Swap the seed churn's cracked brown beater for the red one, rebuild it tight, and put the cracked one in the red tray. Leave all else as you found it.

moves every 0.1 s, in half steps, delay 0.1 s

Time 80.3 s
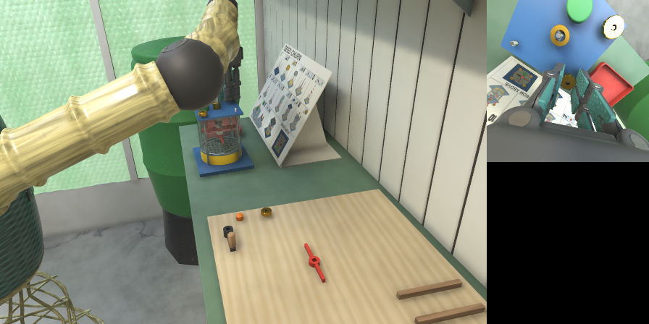C528 R485593527499600500437500577022e476545407

R499500498500450500500
hold
hold
R500500500500518500500e502504499
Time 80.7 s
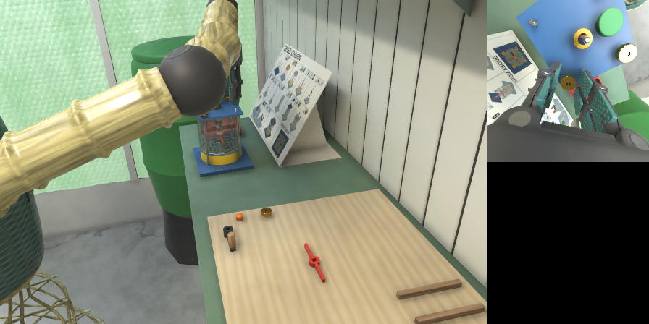C528 R485593527500600500415500553032e477547407

R500500500500558500500
R500500500500592500500e493478498
R498498501500604500500e492476496
R498500501500606500500e492476496
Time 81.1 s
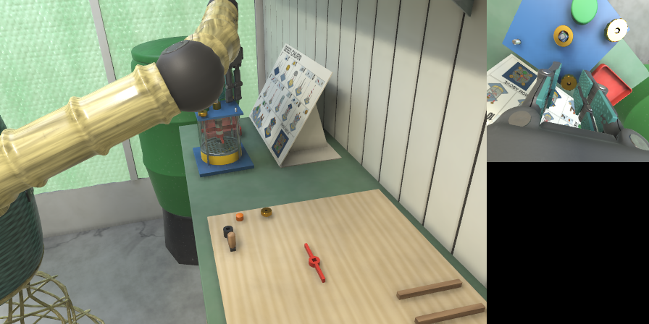C528 R485593527500600500450500586032e476545407

R500498500500608500500e491474497
R500500500500608500500
R500498500500606500500e487470500
R498498501500606500500e489474499
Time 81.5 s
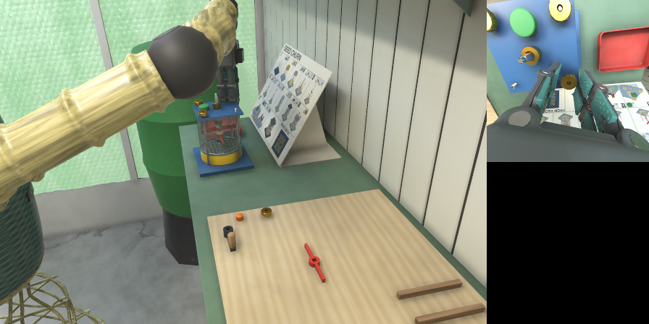C528 R485593527500600500536500593032e473538407

R498498501500606500500
R500500500500606500500e485468501
R498498501500608500500
R500500500500608500500e484468503
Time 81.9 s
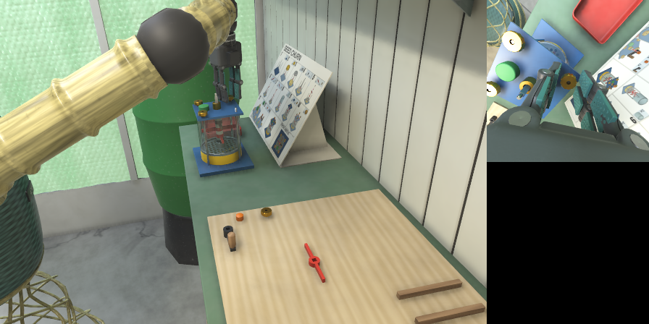C528 R485593527500600500587500548032e471533407

R500498500500606500500
R500500500500606500500e480468504
R500498500500606500500
R499498503500606500500e477466508
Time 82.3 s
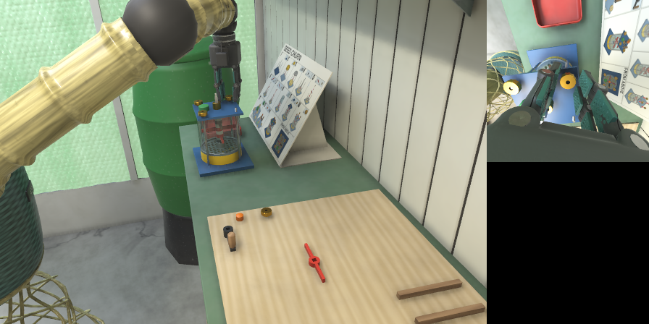C528 R485593527500600500596500471032e467525408

R498496501500608500500
R500500500500610500500e473462509
R500500500500612500500
R500500500500612500500e466460513
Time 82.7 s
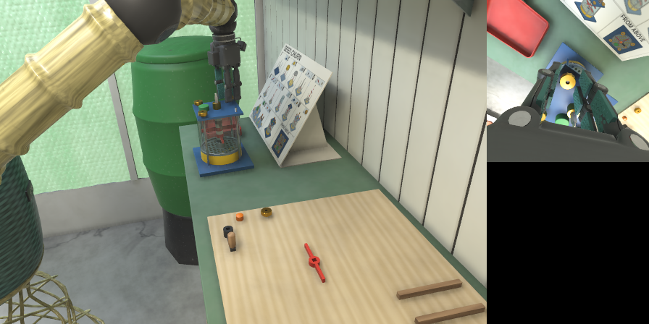C528 R485593527501600500545499411032e462517410

R498498501500612500500
R498498501500612500500e463462516
R498498501500612500500
R500500500500612500500e458462520
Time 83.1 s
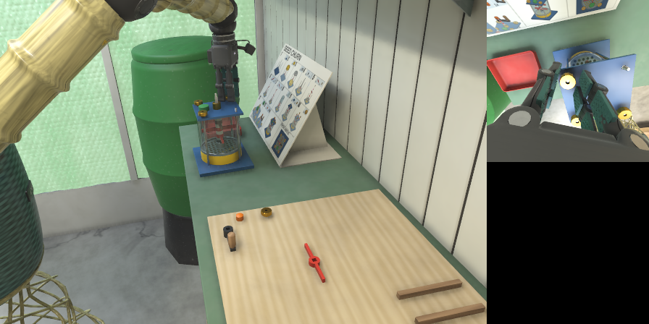C528 R485593527500600499463499407032e454508414

R500498500500612500500
R500498500500612500500e454464526
R500498500500586500500
R500500500502542499500
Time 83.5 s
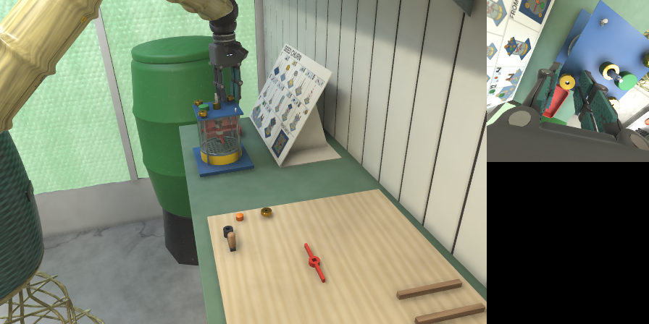C528 R485593527500600499405500468032e442499420

hold
R500498500500500500500
R500498500500498500485
hold
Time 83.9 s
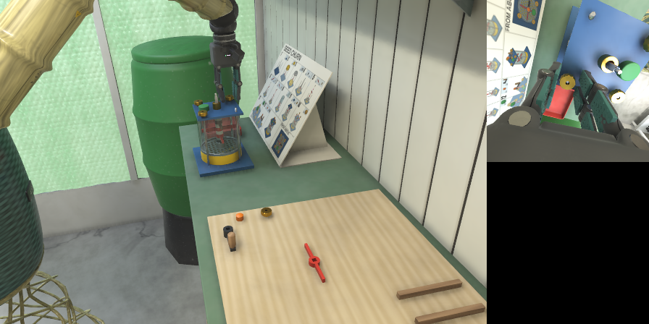C528 R485593527500600500404500473028e442498420

hold
R498500501
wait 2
R498500501500454500490e523516486
R498500501500408500500
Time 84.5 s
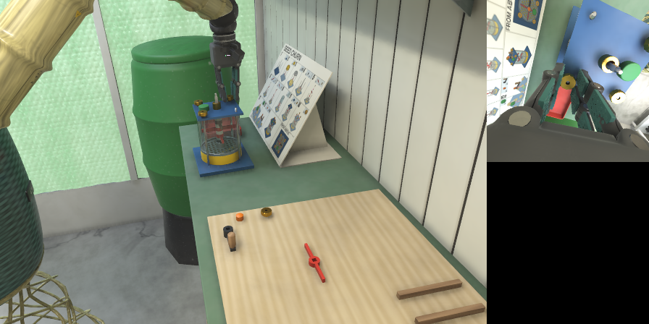C528 R485593527500600500405500469023e443500419

R498500501500388500500e549538471
R498500501500386500500
R498500501500386500500e548544474
R498500501500388500500
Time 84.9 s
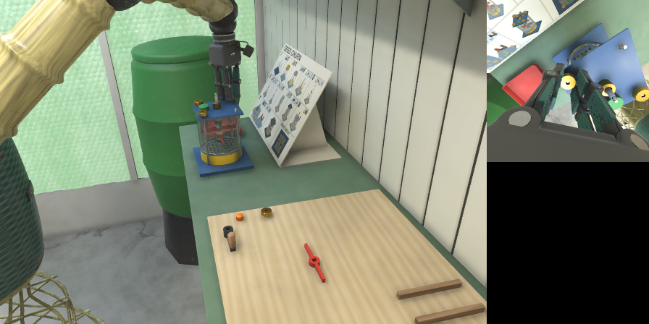C528 R485593527501600499458500409022e453508414

R499500498501388502500e543546477
R499500498501388502500
R499500498501388502500e539546483
R500500500500388500500e537548486
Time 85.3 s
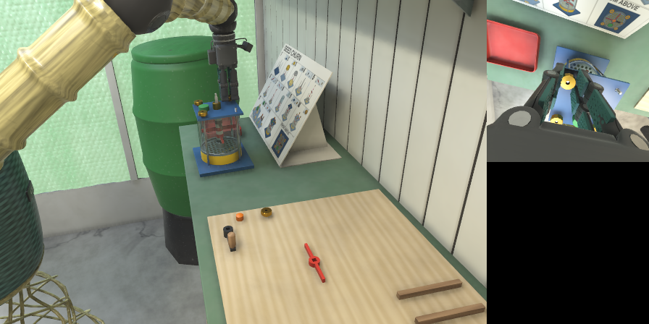C528 R485593527501600500529500404022e459514411

R500500500500388500500
R499500498500392500500e528540491
R499500498500394500500
R499500498500394500500e523538492
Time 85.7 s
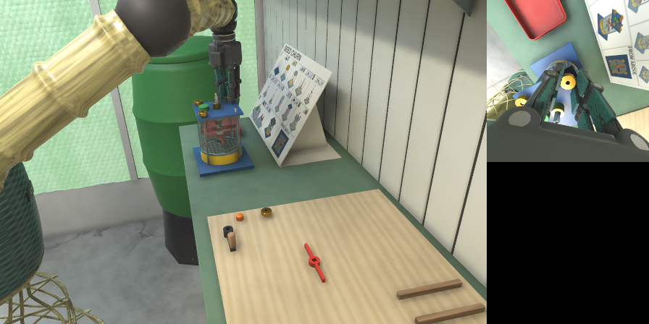C528 R485593527501600500590500456022e466523408

R499500498500392500500
R499500498500392500500e522540495
R499500498500394500500
R499500498500394500500e518536498
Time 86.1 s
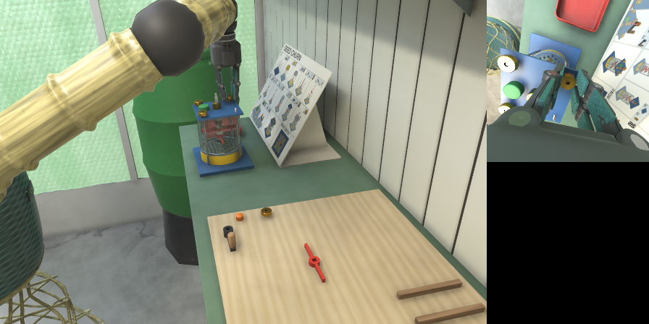C528 R485593527500600500594500534022e470531407

R499500498500394500500
R499500498500394500500e515532499
R499500498500392500500
R499500498500392500500e513532500
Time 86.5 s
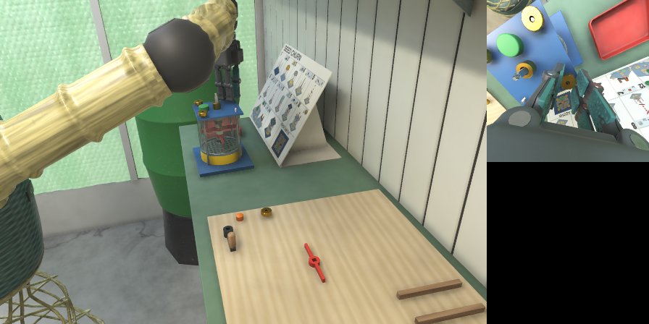C528 R485593527500600500533500595022e474539407

R499500498500394500500
R499500498500394500500e511530501
R499500498500392500500
R499500498500392500500e509528501
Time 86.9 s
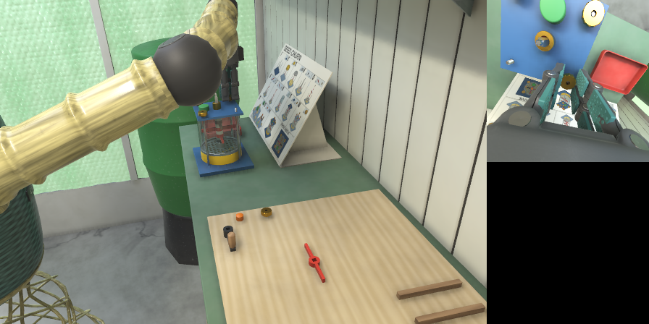C528 R485593527500600500464500593022e476544407

R499500498500406500510
R499500498500446500500
hold
hold
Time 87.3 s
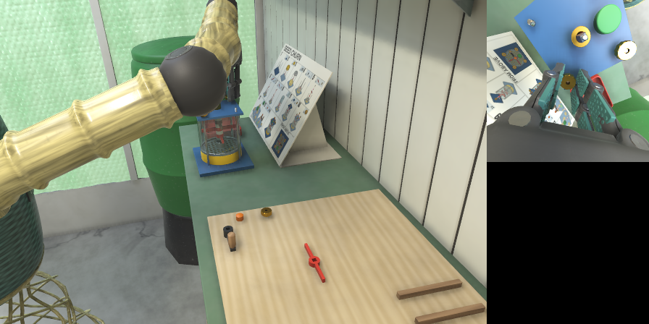C528 R485593527500600500416500554022e477548407

hold
hold
hold
hold
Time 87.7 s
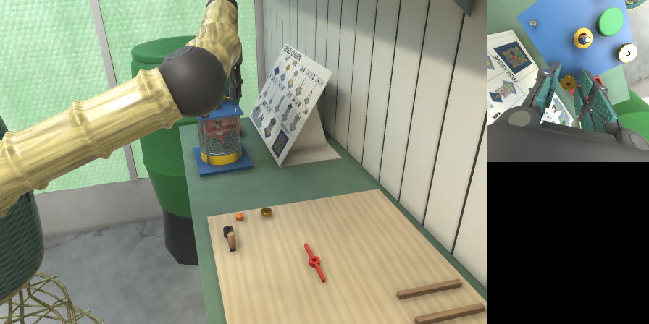C528 R485593527500600500415500553032e477548407

R500500500500514500500
R500500500500552500500e499496496
R498500501501588502500
R498500501501604502500e493478498
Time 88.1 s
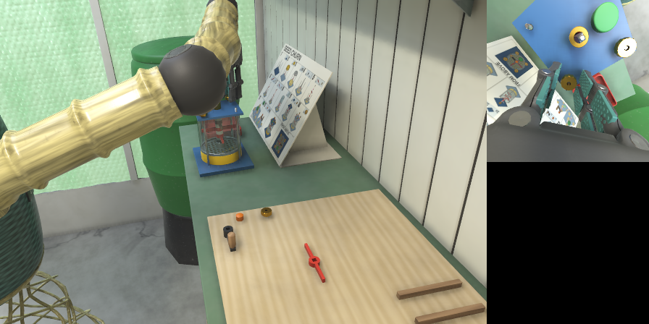C528 R485593527500600500426500567032e477547407

R500498500500606500500e491474499
R500498500500606500500e491476499
R498500501500608500500e491474499
R498500501500608500500
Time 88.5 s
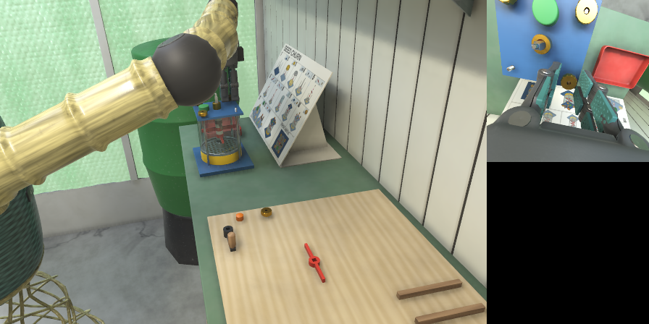C528 R485593527500600500494500600032e475542406

R500498500500606500500e487470500
R500498500500606500500
R500498500500606500500e486470502
R500498500500606500500
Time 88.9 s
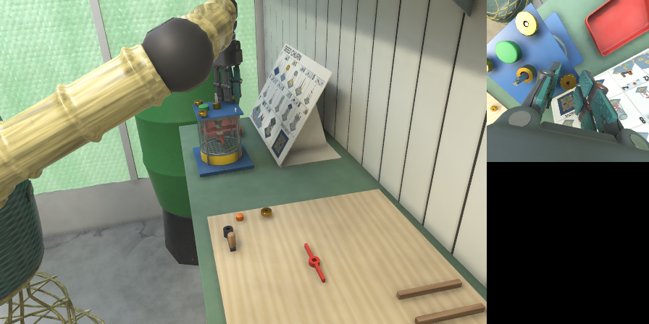C528 R485593527500600500575500566032e472534407

R498500501500606500500e486472502
R498498501500606500500
R500500500501606502500e480466504
R500498500501608502500e480466504
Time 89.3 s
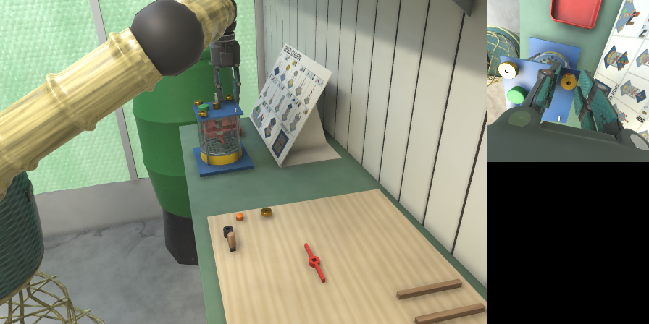C528 R485593527500600500600500504032e469528407

R500498500500610500500
R501498502500610500500e473460509
R498500501500610500500e474464511
R500500500500612500500e472462511
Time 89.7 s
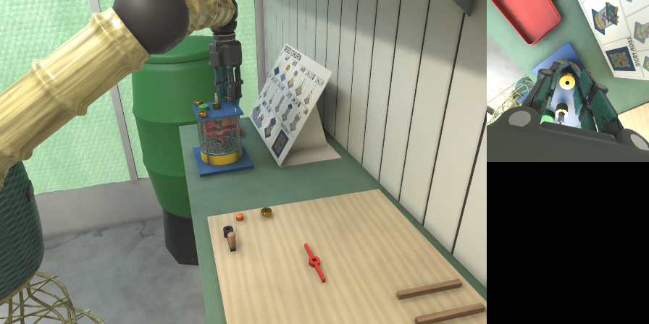C528 R485593527500600500571500430032e464520409

R500498500500612500500
R498498501500612500500e465460516
R498498501500612500500
R500500500500612500500e462462519
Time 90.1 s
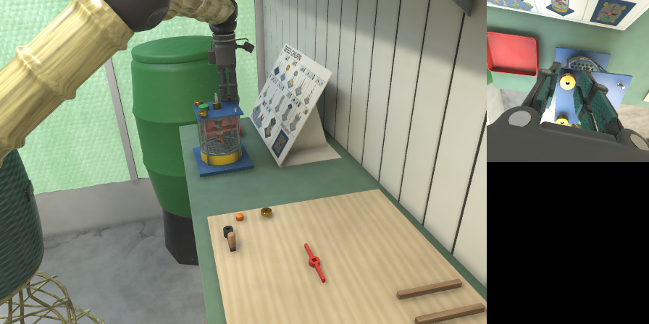C528 R485593527500600500495500400032e457511412

R500498500500610500500
R498498501500586500485
R498498501500542500500
hold
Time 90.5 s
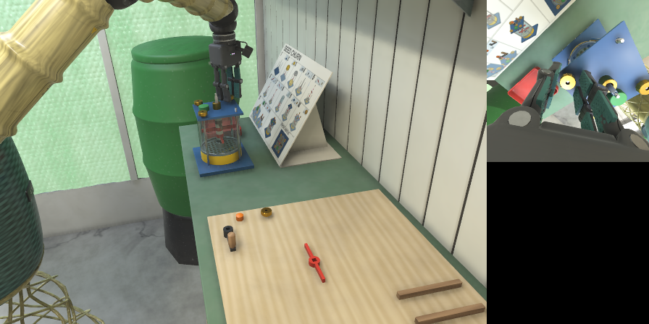C528 R485593527500600499427500431032e448503417

hold
R499500498500476500500e518514490
R499500498500432500500
R499500498500400500490e541538478
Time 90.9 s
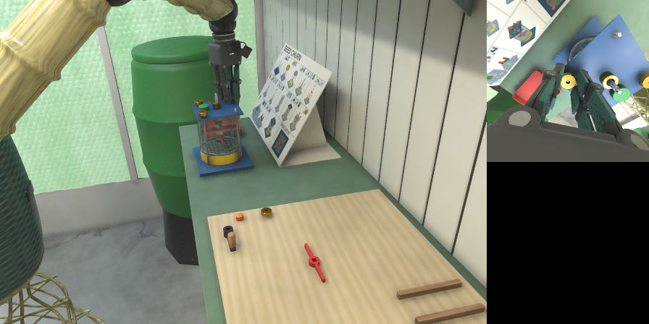C528 R485593527500600500428500430023e449504416

R499500498500390500500
R500500500500390500500e544546479
R502500499500390500500
R502500499501390502500e537544484
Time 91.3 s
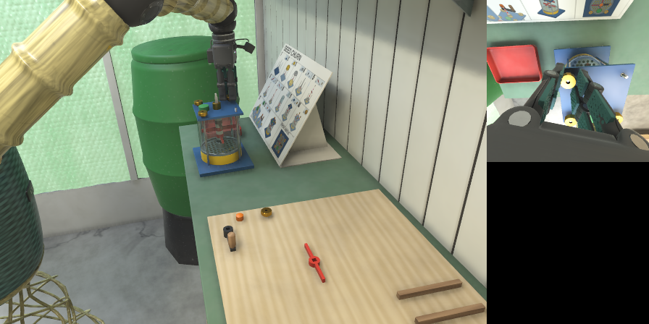C528 R485592527501600499498499400022e457512412

R502500499500390500500
R500500500500390500500e532544487
R500500500500390500500
R500500500500390500500e528542491
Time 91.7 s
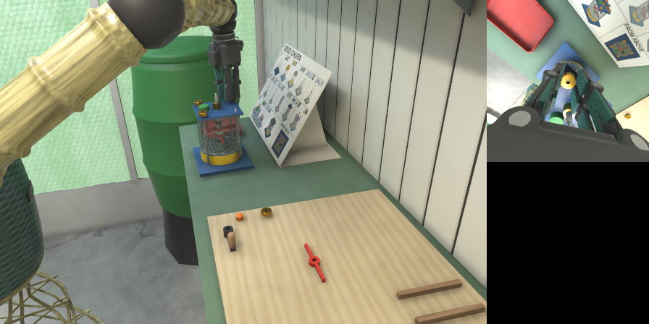C528 R485592527501600500572499430022e464520409

R500500500500390500500
R500500500500392500500e523540492
R500502500500394500500
R500502500500394500500e518536498
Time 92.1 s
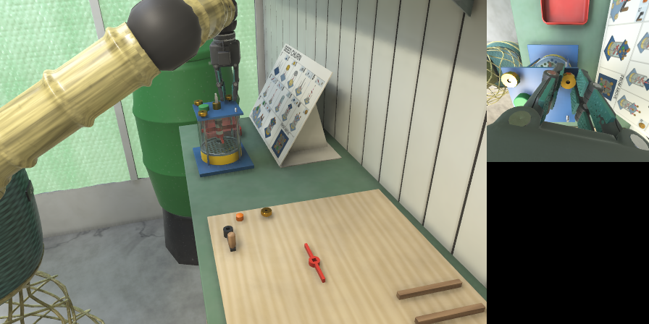C528 R485592527501600500600499504022e469529407

R500502500500394500500
R500502500501396502500e518536496
R498502501500396500500
R497502499500396500500e515534499
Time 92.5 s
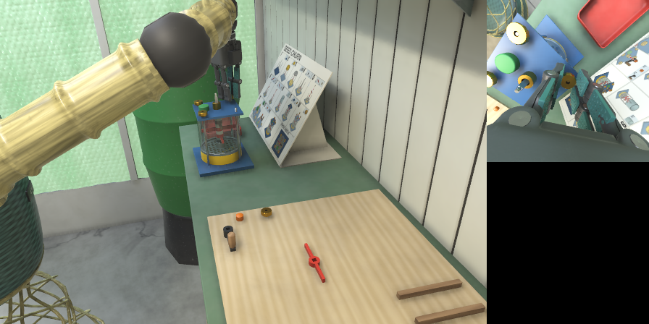C528 R485592527500600500568500574022e473536407

R497502499500394500500
R497502499501394502500e513532500
R497500499500394500500e511530501
R499498498500394500500e509528503
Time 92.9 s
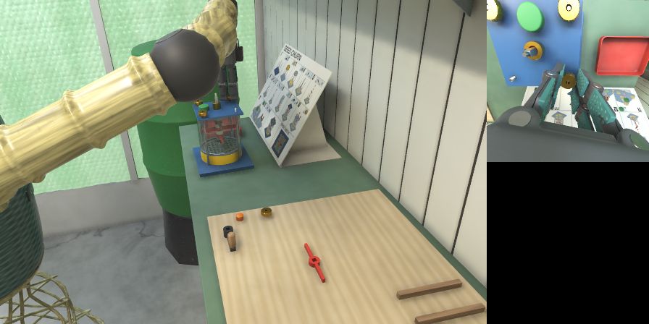C528 R485592527500600500496500600022e475542407

R497498499498394501500
R499496498500398500500e508522504
R499496498500434500500
R499498498500474500500
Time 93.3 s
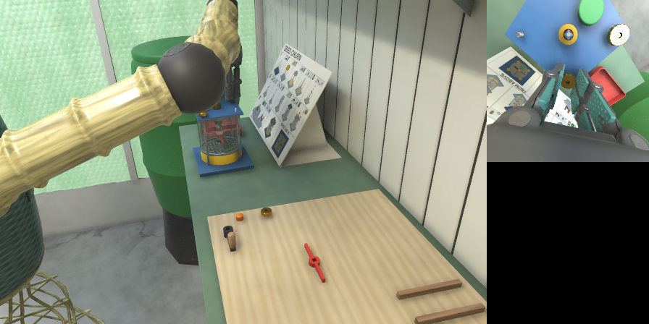C528 R485592527500600500427500568022e477547407

hold
hold
hold
hold
R499480498
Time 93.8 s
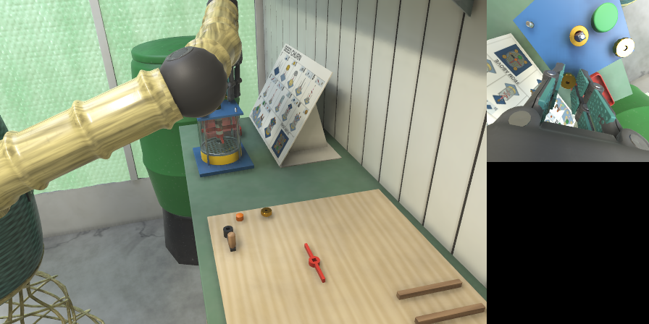C528 R485592527499600501419499559022e477548407

R499460496
R500442487499506498500e492474494
R502440474500514500500e496474480
R509458444498536501500e502476449
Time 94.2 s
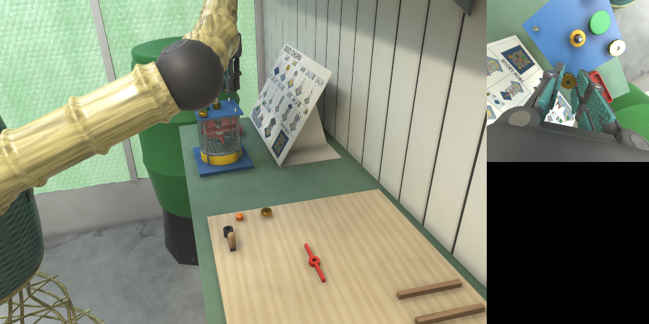C528 R485585526500600500420500560022e476544407

R513482413498558501500e508480415
R517496393500572500500e509484394
R517496387501578502500e506484384
R517500385499580503500e502488384
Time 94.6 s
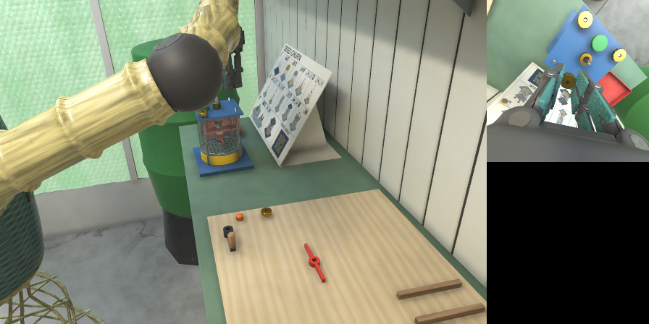C528 R488579509501600500448500586022e477540390

R517504385499580503500e494486386
R517512385499580503500e490490387
R517522387498580501500e489498390
R517538393498580501500e486504395
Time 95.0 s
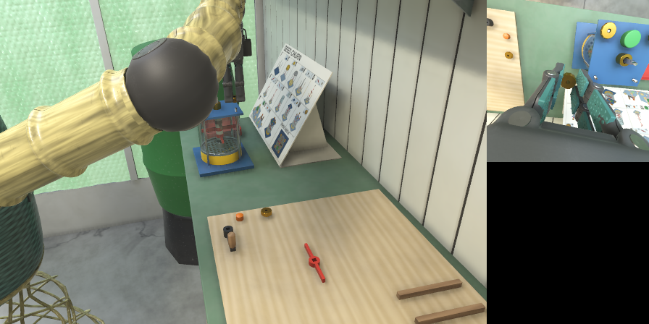C528 R491581485500600501505499600022e476537365

R517552398498580501500e484510400
R516558402500580500500e483516404
R515560405500580500500e481518410
R513564405499580503500e479522412
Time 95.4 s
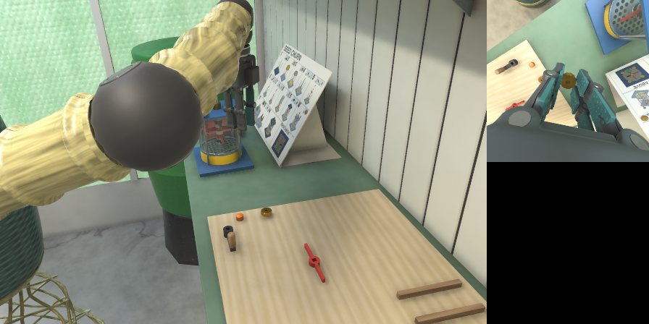C528 R495591462500600501561499580022e473539343

R515566405499580503500e476524413
R515564405500580500500e474528416
R515564406500580500500e471528419
R514564407500580500500e470530421
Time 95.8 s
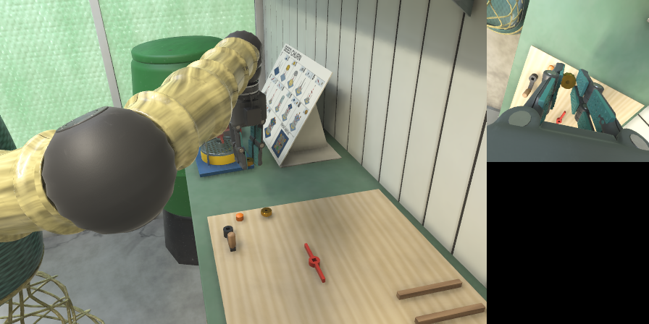C528 R498607439500600501597500524022e466546320

R513568411498578501500e470530428
R512576433498574501500e479528448
R507584458498568501500e492532469
R502572480498554501500
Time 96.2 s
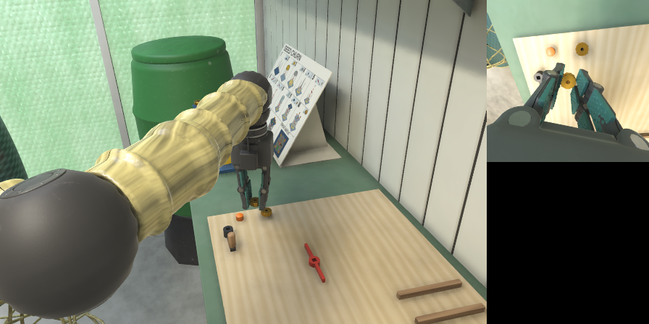C528 R500620423500600501597500474022e461551309

R498552494500538500500
R498530501499520498500
R499518503
R501508502500502500500
